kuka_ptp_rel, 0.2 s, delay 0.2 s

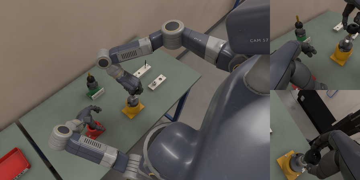R joints -5 81 -97 48 104 -112 -152, 444 -18 194, 1 0 -100, -88 -47 0, 35, tips 15 23 124, 24 73 126, 6 73 125, -10 43 56, -22 42 51. L joints 20 21 7 90 49 -106 -28, 443 194 182, -28 -50 -82, -87 50 -1, 81, tips 15 1 124, 23 -95 126, 6 -94 126, -10 -41 66, -22 -39 59. Torso joints 767. Base. Camera 56 350 962, 40 -40 -82, -72 -69 -1

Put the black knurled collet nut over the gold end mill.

R: PTP_REL {A1 -0.31, A2 -0.67, A3 -0.11, A4 -0.72, A5 -0.51, A6 0.46, A7 -0.47}
R: GRIP(19.9)
R: SET_thumb({thumb_x 1.0, thumb_y 0.8, thumb_z 0.9})
L: GRIP(80.6)
